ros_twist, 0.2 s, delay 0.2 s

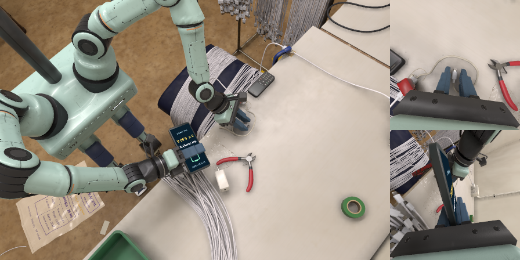R 406 155 107, 26 90 -34, 27 27 92, 13. L 431 343 23, 55 28 -79, 45 -89 0, 24. Camera 690 -8 986, -35 21 -91, 71 69 -12

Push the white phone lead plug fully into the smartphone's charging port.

right_twist: {linear: {x: 0.000, y: 0.000, z: 0.000}, angular: {x: 0.00, y: 0.00, z: 0.00}}
right_gripper: {position: 0.000}
left_twist: {linear: {x: 0.000, y: 0.000, z: 0.000}, angular: {x: 0.00, y: 0.00, z: 0.00}}
left_gripper: {position: 0.024}
